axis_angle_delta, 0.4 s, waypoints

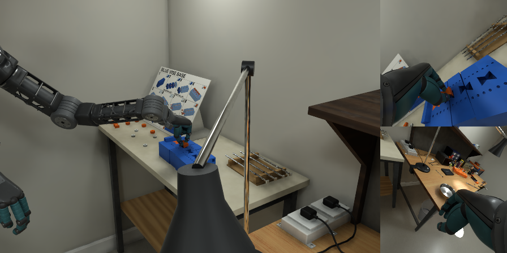R 487 -89 126, 1 3 -100, 100 -5 1, 18, tips 15 30 124, 23 63 126, 6 63 126, -10 41 66. L 597 595 81, -4 26 -96, -47 -86 -22, 0, tips 16 -36 124, 17 -55 126, 6 -45 63, -10 -43 55. Base. Camera 1098 -532 595, -36 87 -34, 92 39 0

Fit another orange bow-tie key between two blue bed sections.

right position: 0.0 0.0 0.0; gripper: 1.7; thumb: 0.0 0.0 0.0; index: 0.0 0.0 0.0; middle: 0.0 0.0 0.0; ring: 0.0 0.0 -0.1
left position: -0.1 -0.1 -0.3; rotation: -0.54 -0.09 -0.84 1.7; thumb: 0.4 -2.3 -0.9; index: 0.3 2.3 -1.0; middle: 0.0 0.0 0.0; ring: 0.0 0.1 0.1
base: 0.0 0.0 0.0
